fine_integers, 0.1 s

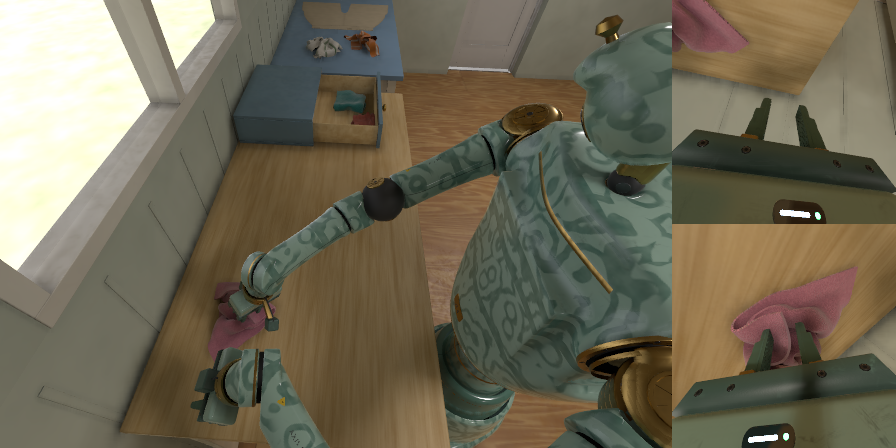R 635 4 43, 32 1 -95, 66 72 23, 32. L 656 206 136, 65 -1 -76, 1 100 -1, 36. Base. Camera 407 328 813, 4 -63 -77, -100 -8 2
63453,429,4286,10659,26279,1957,3236,65600,20552,13623,47,24278,-130,3594,0,0,0

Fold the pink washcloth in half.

63459,293,4090,10655,26280,1969,2639,65598,20522,13625,47,24272,-143,3594,7,13,-2
